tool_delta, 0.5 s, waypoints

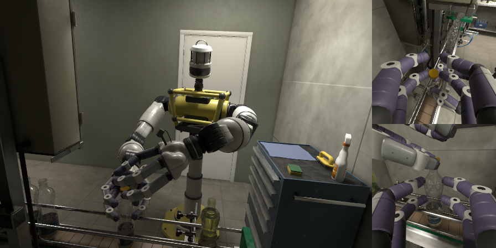R -188 474 607, 19 9 -98, -98 0 -19, 44, tips 30 -35 233, 29 34 233, -29 30 233, -29 -31 234. L -187 363 594, -87 44 -22, -24 0 97, 28, tips 29 26 234, 29 -27 235, -29 -28 235, -29 28 235. Camera 632, 1 25 97, 100 -6 0

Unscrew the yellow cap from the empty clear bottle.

R500500500500500500485t500519493i501472489m501473490r501527491 L501499501501500500472t500491497i500513495m500514495r500486495
